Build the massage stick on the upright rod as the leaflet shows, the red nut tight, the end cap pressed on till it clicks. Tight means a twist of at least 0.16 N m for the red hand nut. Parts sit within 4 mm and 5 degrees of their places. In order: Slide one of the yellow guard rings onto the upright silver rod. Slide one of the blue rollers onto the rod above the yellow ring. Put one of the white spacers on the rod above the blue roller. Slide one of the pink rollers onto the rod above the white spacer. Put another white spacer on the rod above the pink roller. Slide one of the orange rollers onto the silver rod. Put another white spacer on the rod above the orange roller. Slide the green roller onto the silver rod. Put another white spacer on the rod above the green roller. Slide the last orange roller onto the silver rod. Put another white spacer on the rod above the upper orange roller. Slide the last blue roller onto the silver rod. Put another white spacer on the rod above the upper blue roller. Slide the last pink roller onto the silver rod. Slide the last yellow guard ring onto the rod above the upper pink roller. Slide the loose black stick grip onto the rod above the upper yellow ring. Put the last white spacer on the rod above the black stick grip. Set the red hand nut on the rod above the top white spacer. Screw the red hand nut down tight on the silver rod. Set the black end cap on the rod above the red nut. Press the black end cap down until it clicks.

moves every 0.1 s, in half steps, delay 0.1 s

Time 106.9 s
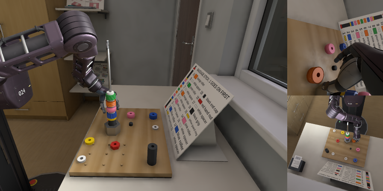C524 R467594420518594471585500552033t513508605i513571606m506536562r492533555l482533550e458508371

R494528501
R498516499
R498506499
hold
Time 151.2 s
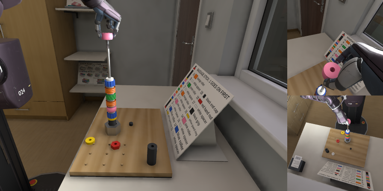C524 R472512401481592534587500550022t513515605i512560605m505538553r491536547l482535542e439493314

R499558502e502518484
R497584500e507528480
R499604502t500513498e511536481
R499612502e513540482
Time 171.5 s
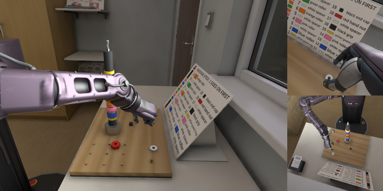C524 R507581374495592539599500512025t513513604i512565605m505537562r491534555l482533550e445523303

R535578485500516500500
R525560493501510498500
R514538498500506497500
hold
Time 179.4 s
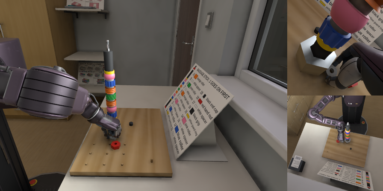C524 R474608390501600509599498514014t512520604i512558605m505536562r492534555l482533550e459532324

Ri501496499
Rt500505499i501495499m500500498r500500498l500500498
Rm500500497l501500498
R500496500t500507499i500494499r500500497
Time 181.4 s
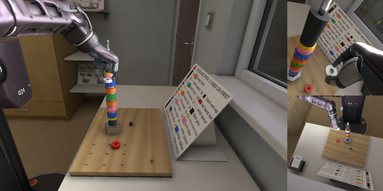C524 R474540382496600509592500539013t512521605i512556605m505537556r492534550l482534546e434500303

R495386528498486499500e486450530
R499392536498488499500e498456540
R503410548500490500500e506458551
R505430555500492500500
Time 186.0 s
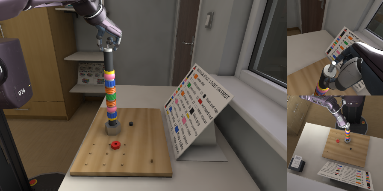C524 R473522400480592534587500550022t513515604i513564606m505537562r492534554l482533548e438495311

R528526446500496500500i500505500l500500501e493532465
R526560445500492500500l500500501e493548458
R523588450500490500500
R516602460500488500500
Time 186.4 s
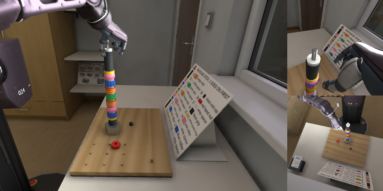C524 R478527390479592534585500552031t513510604i513570605m505537562r492534555l482533550e437502304

R510606468500488500500
R507608473502488501500
R505610476502488501500e498550479
R502610477500488500500
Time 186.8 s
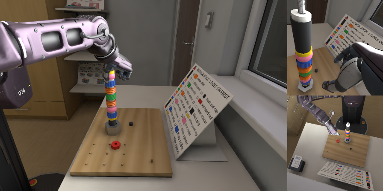C524 R481547382476591532581500559031t513509604i513570606m505537562r492534556l482533550e437514298

R499610480498488499500
R498610482498486499500
R499612484498486499500
R502612487498484499500
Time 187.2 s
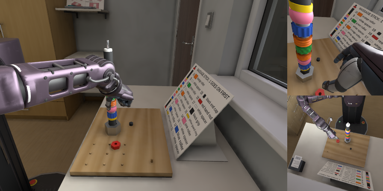C524 R481569378473591530575500566031t513509604i513570606m505537562r492534556l482533550e437523295

R503608490500484497500e514542508
R502600494500486497500e516536512
R498586496498490499500
R496564499498494499500
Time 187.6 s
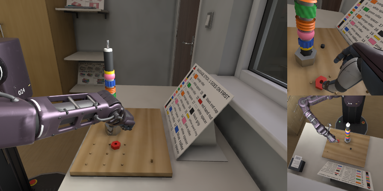C524 R482590375471592527568500573031t513509604i513570606m505537562r492534556l482533550e439532296

R497540500500496500500
hold
R499504502
hold
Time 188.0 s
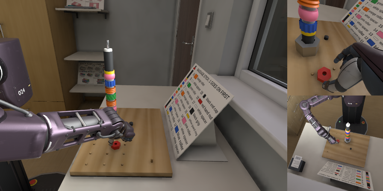C524 R481600375470592526565500576031t513509604i513570606m505537562r492534556l482533550e441536297

hold
R494516508t500502500i500498500
R491532513t500505500i500496500
R488540514t500502500i500498500
R489534512t500506500i500496500r500500499
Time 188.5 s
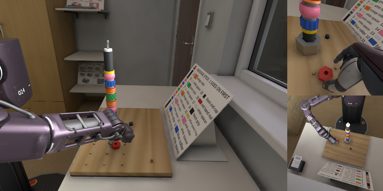C524 R480603376470592526565500576029t513511604i513568606m505537562r492534556l482533550e442537298

R491522509t500504500i500495500r500499500
R495510504t500504500
Rt500504500i500494500
Rt500504500i500494500
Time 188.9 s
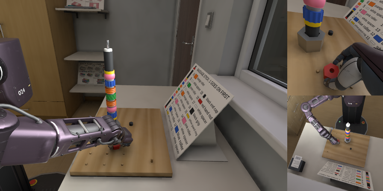C524 R479608377470592526565500576021t513516604i513563606m505537562r492534555l482533550e443539299

R499500502t500504500i500494500
Rt500504500i500493500
Rt500504499i500493498
R499492502t500510498i501488497m500500498r500500498l500500498
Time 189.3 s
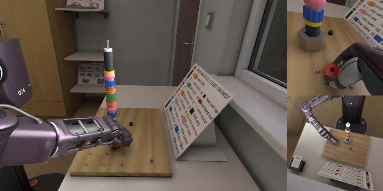C524 R479608377470592526565500576017t513518605i513560606m505537562r492533556l482533550e443539299

R499476502t501515496i502484495m500500497
R499450504500496500500t501512498i502490498r500500497l501500498
R500424507500492500500t501507499i501494499m500500497l501500498e496466492
R503402510500490500500m500500497r500500498
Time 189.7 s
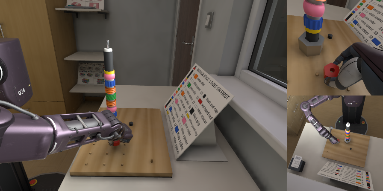C524 R479602378469592525564500577016t513518604i513558606m505537559r492533553l482533548e442538299

R505392511500486500500r500500498l500500498
R505388511500484500500m500500497r500500498l500500498
R505386511502484501500e503462507
R500388510500484503500i501493498m500501498r499501498l500501499e503456510
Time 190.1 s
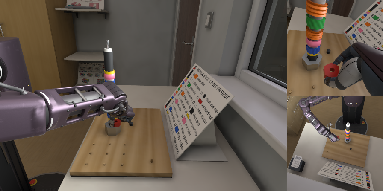C524 R480581379468592522557500582017t513518605i513558606m505537556r492533551l482533546e442530298

R497388510500484503500t501509498i501491498l500501499
R496384512500484500500t501508498i501493498m500501499l500501499
R496386512500484500500t500507499r500501499l500501499
R497386515500482500500
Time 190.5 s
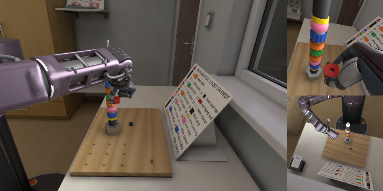C524 R480559381465592519548500588017t513518604i513558605m505538554r491534549l482534545e442522301

R497388518500482500500r500501499e514454532
R497388522500482500500i500494499e515450538
R496390527498484499500e514450542
R496392534498486499500e517450552
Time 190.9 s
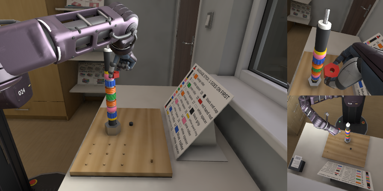C524 R480537384463592515537500593018t513518605i513558605m505538554r492535548l482535544e445514307

R497396542500486500500e517450559
R497404549500488500500e515448565
R497420557500490500500e509444567
R498440555501494498500e500446559
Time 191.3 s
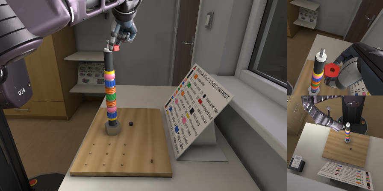C524 R480517392462592511529500596017t513518605i512559605m505538554r492535548l482535544e449503318

R498462548501496498500e498460548
R497480532
hold
hold
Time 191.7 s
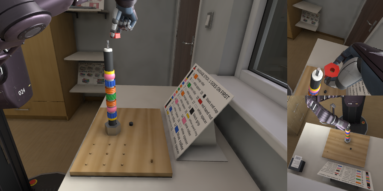C524 R479510400462592510526500597017t513518605i512559605m505538554r492535548l482535544e449495328

R499500502
hold
R495500504
R478500507
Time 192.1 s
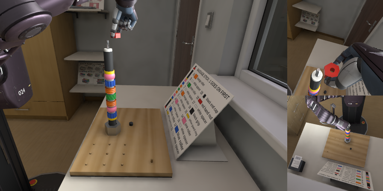C524 R479510400462592511526500597017t513518605i512559605m505538554r492535548l482535544e449495328

R463500508
R460504508
R470510508
R483516507
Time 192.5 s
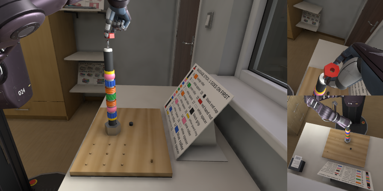C524 R473511401462592511526500597017t513518605i512559605m505538554r492535548l482535544e447495326

R492520504
R498528503
R499532502e501508491
R499524502
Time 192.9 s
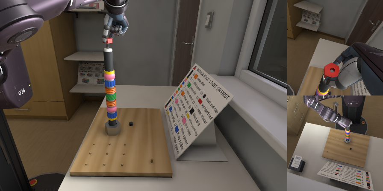C524 R472516402462592511526500597017t513518605i512559605m505538554r492535548l482535544e448497323

R497512500
hold
hold
hold
